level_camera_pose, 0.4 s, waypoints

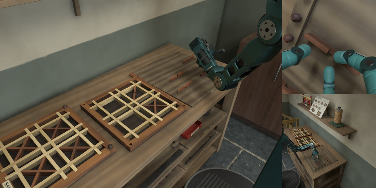R 402 679 1191, 27 93 26, -67 37 -65, 34, tips 0 -41 153, 15 9 152, -16 9 153. Base. Camera 745, 0 60 80, 100 0 0
R601670548527593526433537435034t500500500i500500500m500500500 B500500500

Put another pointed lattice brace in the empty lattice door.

R600677548527593526434537435033m499500500
